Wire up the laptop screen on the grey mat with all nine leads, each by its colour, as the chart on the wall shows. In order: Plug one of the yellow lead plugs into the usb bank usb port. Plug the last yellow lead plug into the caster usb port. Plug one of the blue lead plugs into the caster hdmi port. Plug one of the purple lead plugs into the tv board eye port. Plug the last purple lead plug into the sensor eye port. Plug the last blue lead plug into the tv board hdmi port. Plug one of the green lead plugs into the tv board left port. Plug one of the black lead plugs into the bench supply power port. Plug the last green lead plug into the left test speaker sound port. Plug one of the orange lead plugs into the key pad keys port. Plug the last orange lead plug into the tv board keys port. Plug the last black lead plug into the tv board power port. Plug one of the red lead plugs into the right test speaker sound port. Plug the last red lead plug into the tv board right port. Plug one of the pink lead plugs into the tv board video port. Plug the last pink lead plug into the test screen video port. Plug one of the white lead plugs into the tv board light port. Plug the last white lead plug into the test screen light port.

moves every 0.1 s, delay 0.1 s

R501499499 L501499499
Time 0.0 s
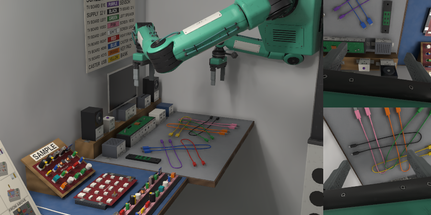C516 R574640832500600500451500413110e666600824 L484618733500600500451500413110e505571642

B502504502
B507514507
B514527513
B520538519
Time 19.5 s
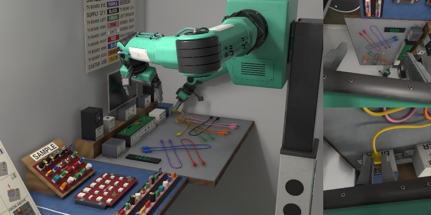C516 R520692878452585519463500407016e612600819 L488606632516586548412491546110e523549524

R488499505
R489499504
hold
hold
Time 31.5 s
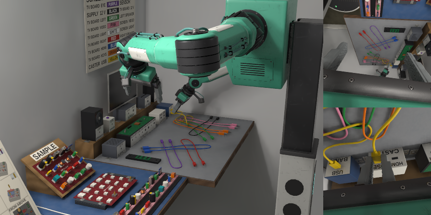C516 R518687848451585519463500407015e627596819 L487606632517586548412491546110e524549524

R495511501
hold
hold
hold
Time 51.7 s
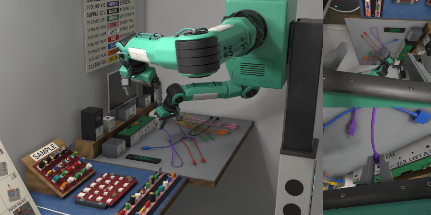C516 R500679771466587537427500432011e604633787 L487606632517586549412491546110e524549524

R487491496499471500500
R484504498499477500500
R483516501500484500500
R484524504500492501500
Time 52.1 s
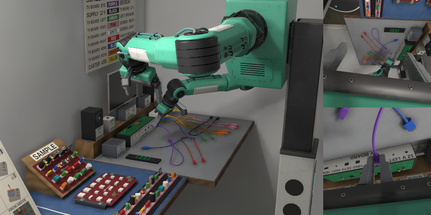C516 R494678770455587520459500409011e604626796 L487606632517586548412491546110e524549524

R486528504
R489526505e489504493
R492520504500500500500
R496510503
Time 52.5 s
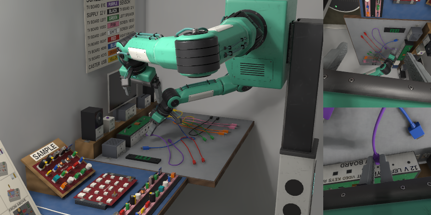C516 R487690771454587518463500407011e600627794 L487606632517586548412491546110e524549524

hold
hold
R502499500
hold
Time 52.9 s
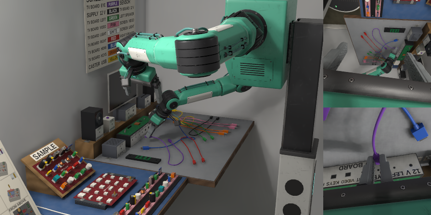C516 R487692772454587518463500407011e598628794 L487606632517586548412491546110e524549524

hold
R500499501
R498499502
R497499504
R496498504500500501500
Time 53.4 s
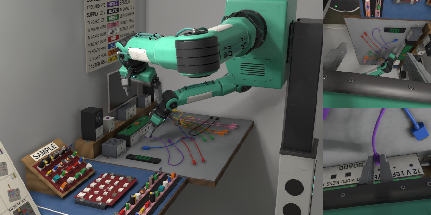C516 R486692772454587518463500407011e598627794 L487606632517586548412491546110e524549524

R496498504
R497499504
R497499504
R496499503
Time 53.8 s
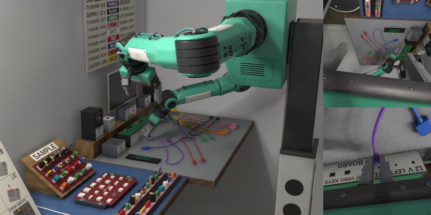C516 R484691774454587518463500407011e597627794 L487606632517586548412491546110e524549524

R495499502
R496499502
R496499502
R495500503
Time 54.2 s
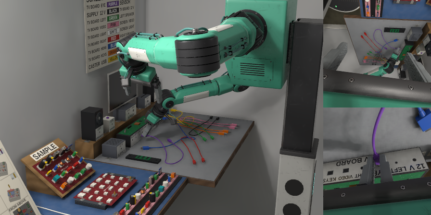C516 R482691775454587518463500407011e595627793 L487606632517586548412491546110e524549524

R495500503
R493500504501499501500
R493500504
R492500504500500502500
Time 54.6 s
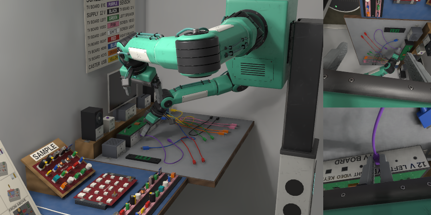C516 R481691775454587518463500407011e594627793 L488606632516586549412491546110e524549524

R490500505
R488500506501500503500
R487500506
hold
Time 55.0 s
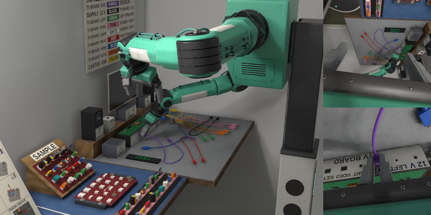C516 R480691776453586518463500407011e593627793 L488606632516586549412491546110e523549524

hold
R496500503500500501500
R500500501500500500510
R501500500500500500507
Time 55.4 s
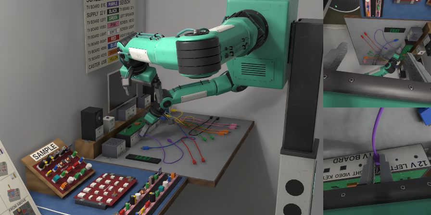C516 R479691776453586518463500407011e592627793 L488606632516586549412491546110e523549524

hold
hold
R504496499
R506488499
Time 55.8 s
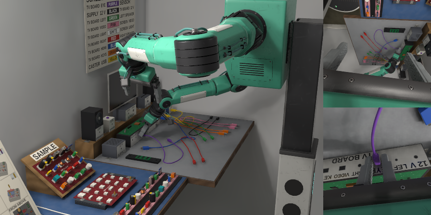C516 R479691776453587518463500407018e593627793 L487606632517586548412491546110e524549524

R510479498
R517469496500503500500
R525464495500507500504e515494510
R536473496500516500500e520501503
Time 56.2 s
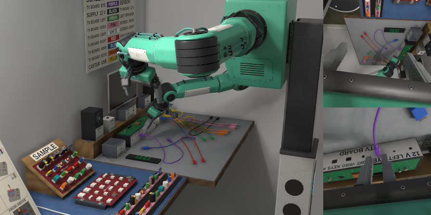C516 R485681774454586520460500408020e596626795 L487606632517586548412491546110e524549524

R544488498500526500503e523510491
R546497499500531500500e523515484
R545503500500531500500e520515480
R539513502500528499500e518515480
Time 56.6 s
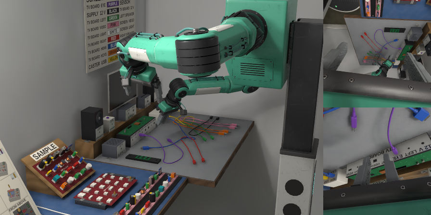C516 R503676773464586535429499430025e606628793 L488606632517586548412491546110e524549524

R532521504500524499500e514513481
R518524506501514500500
R505521506501505500503
R500512504
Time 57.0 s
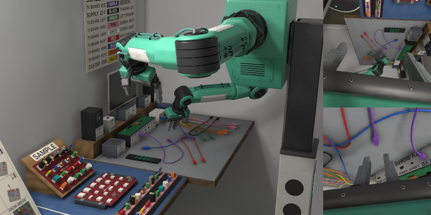C516 R513684775476586544412500452025e613634786 L487606632517586548412491546110e524549524

R500504501
hold
hold
hold
hold
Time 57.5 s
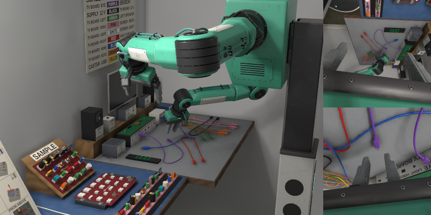C516 R513687775476586544412500453028e613634785 L487606632517586549412491546110e524549524

R500507501500501500500
R499515501499502500497
R499519501
R500519502500501500500
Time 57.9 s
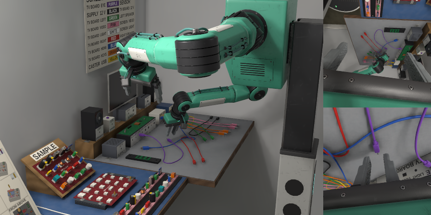C516 R512691775477587544411500454025e612635784 L487606632517586548412491546110e524549524

R500517502
R500513502
R501507502
hold
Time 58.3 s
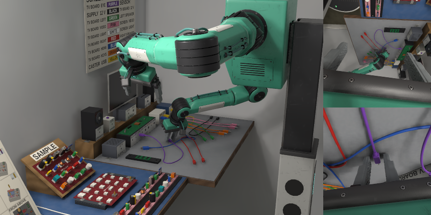C516 R512698776478587545411500455025e612636782 L487606632517586548412491546110e524549524

hold
hold
R501500500500500500475
hold
hold
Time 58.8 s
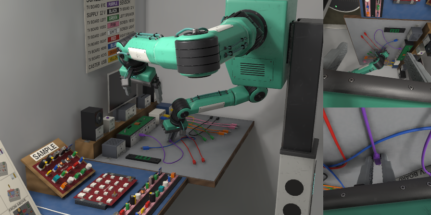C516 R512698776478587545411500455011e612636781 L487606632517586548412491546110e524549524

hold
R500492500e498497504
R499480499500499501500e498496507
R496468493500496501500e496495509
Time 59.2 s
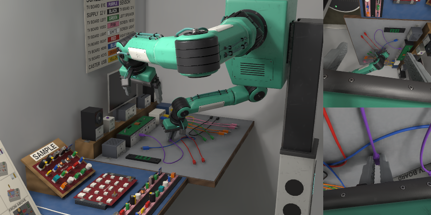C516 R512696776477587545411500455011e612636782 L487606632517586548412491546110e524549524

R490457485500491500500
R483455475500487500500
R476464465499485500500
R471474457500485500500
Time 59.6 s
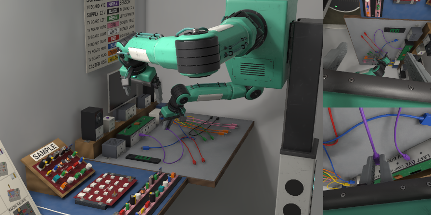C516 R506678768470587540419500442011e608634785 L487606632517586548412491546110e524549524

R468483453500486500500e461505483
R467487451500487500500e460504481
R467487451499486500500e460503479
R464487464499485500500e463498486
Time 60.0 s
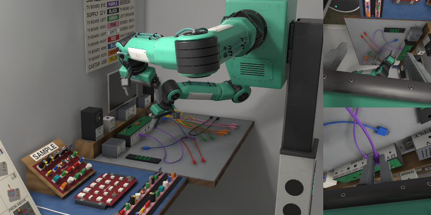C516 R491671747463587533433500426011e592636779 L487606632517586548412491546110e524549524

R458488486499482500500e466489500
R459490511499482500500e474483514
R464494533499484501500
R467501540499489501500
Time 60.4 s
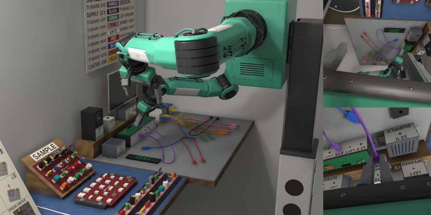C516 R473667744456587522454500411011e577632778 L487606632517586549412491546110e524549524

R468509532500494501500
R471514522500497500500
R476515513
R484510508500500501500
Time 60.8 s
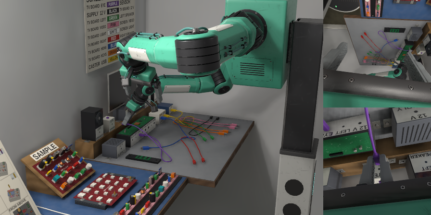C516 R459671756455587518463500407011e572627782 L487606632517586548412491546110e524549524

R494504504
hold
hold
hold
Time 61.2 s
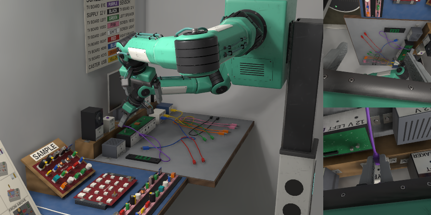C516 R456673758454587518463499407011e569627781 L487606632517586548412491546110e524549524

R500499501
R498499503
R497499504500500499500
R497499504
